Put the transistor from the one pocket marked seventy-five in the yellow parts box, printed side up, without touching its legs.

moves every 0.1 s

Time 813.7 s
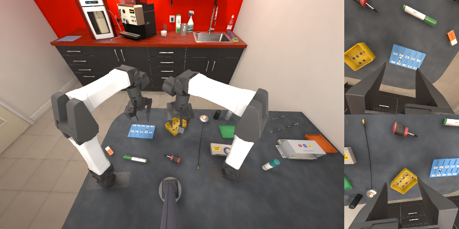C549 R512625338500600499400500493075 L457625345501600500400501495075

hold
R505500503 L501505505500501500500
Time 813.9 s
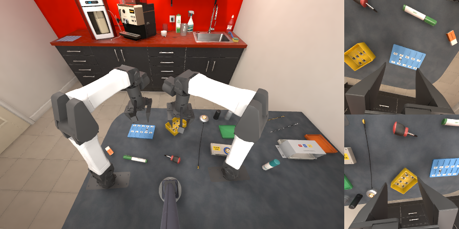C549 R512625338500600499400500493075 L457625345501600500400501495075

R514500507 L501512512500502500475
R527500514 L503526520500505500500
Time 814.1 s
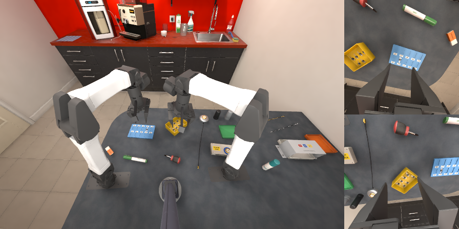C549 R514625339500600499400500495075 L457627346501600499400501495050

R540500521 L504541528501508500477
R549500527 L505552530502510500500
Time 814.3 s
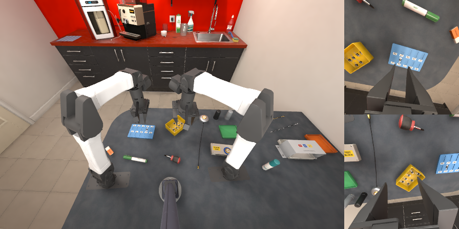C549 R520625343500600499400500497075 L457632349500600497400500498030

R555500529 L505557528503510500492
R557499530 L504553523504510499500
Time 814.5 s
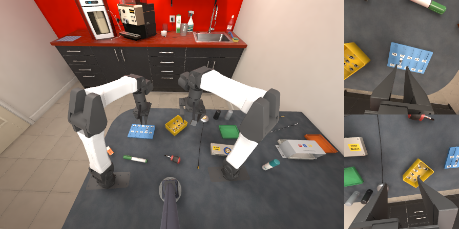C549 R528625347500600498400500499075 L457641351499600496400499502022

R558499530 L503544519
R557500530 L503532515505506499500
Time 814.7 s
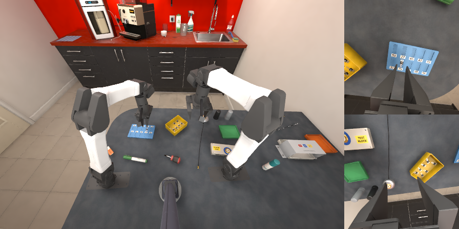C549 R536625352500600499400500499075 L457647353499600496400499506022

R557500530
R557500531502493501500
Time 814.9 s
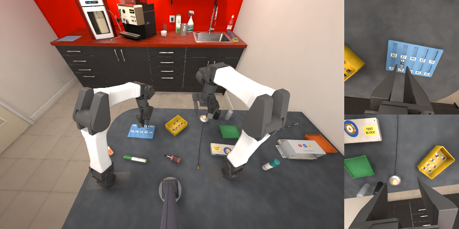C549 R545625356500600499400500499075 L458650354500600498400500507022

R556500531
R551500529503494501500
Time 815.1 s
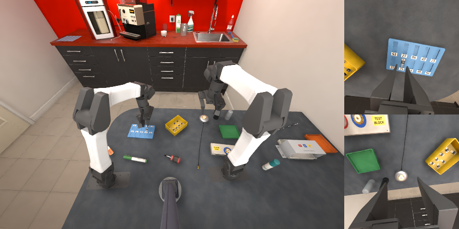C549 R554625361500600500400500499075 L458650355500600499400500508022

R543501525
R530501518
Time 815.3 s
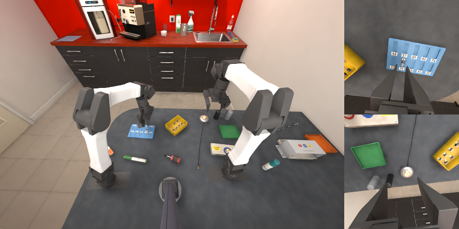C549 R560625364500600501400500498075 L458650355500600500400500508022

R518501511
hold
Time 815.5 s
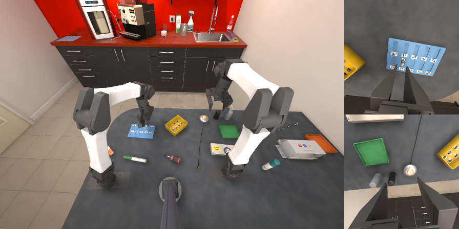C549 R563625366500600501400500496075 L458650355500600500400500508022

hold
R500500502 L498504502
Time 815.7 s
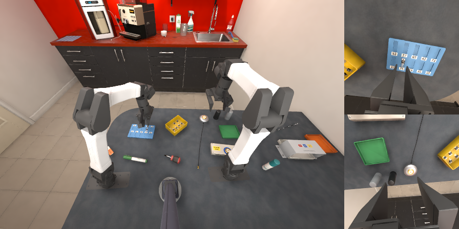C549 R564625366500600501400500495075 L458650355500600500400500508022

L497510504501499501500
L496518506503498502500
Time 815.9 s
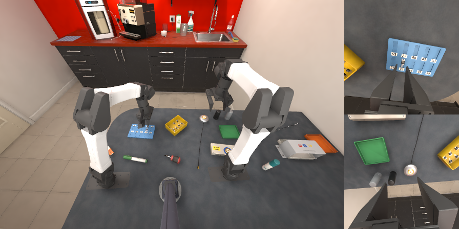C549 R564625366500600501400500495075 L458651355500600499400500507022

L496522507504497502500
L497523508504497503500
